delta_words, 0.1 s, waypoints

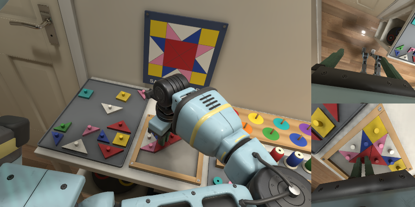R 58 547 393, -1 100 0, 62 0 78, 11. L -542 338 475, 0 100 0, 99 0 -14, 110. Camera 579, 4 70 71, 100 -6 0

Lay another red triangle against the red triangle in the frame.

R down 2 away 3 cw 1 close 11 L right 0
